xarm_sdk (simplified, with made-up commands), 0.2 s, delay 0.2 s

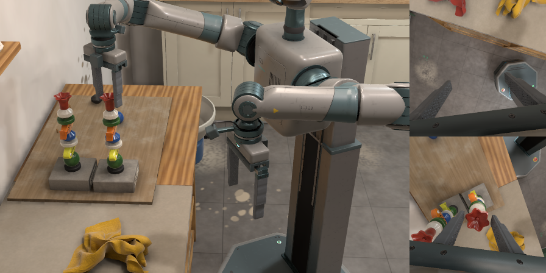R 631 -75 1177, 0 0 -100, -53 85 0, 64. L 444 478 1148, 0 0 -100, 0 -100 0, 128. Base. Camera 968 1493 2018, -32 -79 -52, -92 38 0
right.set_servo_cartesian([631.3, -74.8, 1176.9, -179.8, -0.1, -148.3])
right.set_gripper_position(427)
left.set_servo_cartesian([443.8, 478.3, 1147.8, 179.9, 0.1, 0.1])
left.set_gripper_position(850)
base.move(0.0, 0.0, 0.0)

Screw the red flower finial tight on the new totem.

right.set_servo_cartesian([631.2, -74.2, 1177.2, -179.8, -0.2, -147.0])
right.set_gripper_position(161)
left.set_servo_cartesian([443.8, 478.2, 1147.9, 180.0, 0.1, 0.1])
base.move(0.0, 0.1, 0.0)
